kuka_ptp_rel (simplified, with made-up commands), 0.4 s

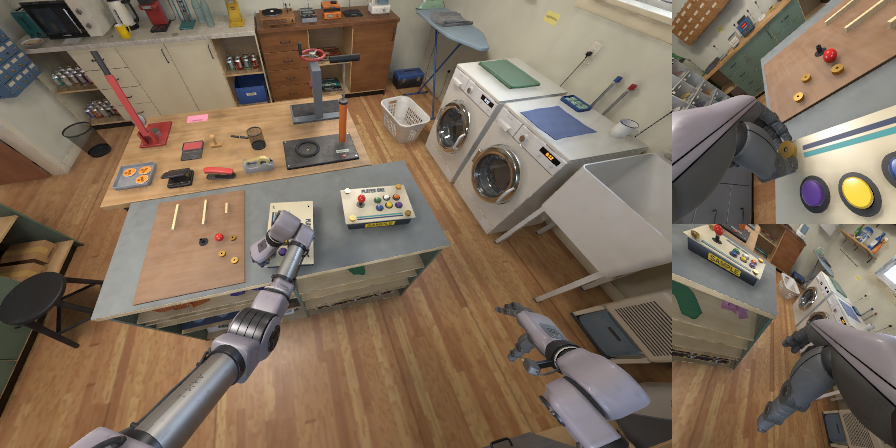R joints -30 65 126 28 -50 44, 398 -420 193, 0 0 -100, 100 0 0, 96, tips 15 -12 123, 26 105 124, 5 106 125, -16 106 122, -40 102 103. L joints 34 -3 48 -34 -103 122, 523 338 73, 0 -1 -100, 51 -86 0, 21, tips 15 -27 124, 22 -65 125, 5 -62 126, -11 -40 66, -27 -38 60. Torso joints 775. Base. Head 11 57. Camera 228 14 855, 53 11 -84, 20 -98 0

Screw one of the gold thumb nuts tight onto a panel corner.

R: PTP_REL {A1 0.08, A2 -0.17, A3 0.02, A4 0.01, A5 -0.11, A6 -0.15}
L: PTP_REL {A1 -15.70, A2 0.24, A3 24.05, A4 -2.64, A5 20.71, A6 -42.85}
L: GRIP(2.4)
L: SET_thumb({thumb_x 2.4, thumb_y -23.1, thumb_z -8.7})
L: SET_index({index_x -1.0, index_y 12.2, index_z -4.2})
L: SET_middle({middle_x 0.0, middle_y 10.8, middle_z -4.9})
L: SET_ring({ring_x 0.2, ring_y 0.4, ring_z -4.4})
L: SET_little({little_x 0.3, little_y -0.1, little_z -3.4})
